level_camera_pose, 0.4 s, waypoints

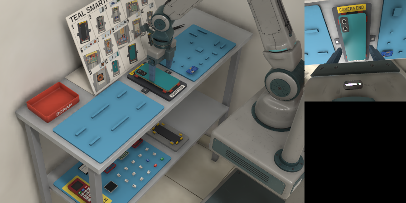R 69 1073 1292, 0 100 0, 63 0 78, 86. Base. Camera 1134, 3 69 72, 100 -4 0
R517768573500600500563500578086 B500500500

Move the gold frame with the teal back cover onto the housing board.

R515774575500600499562500578086
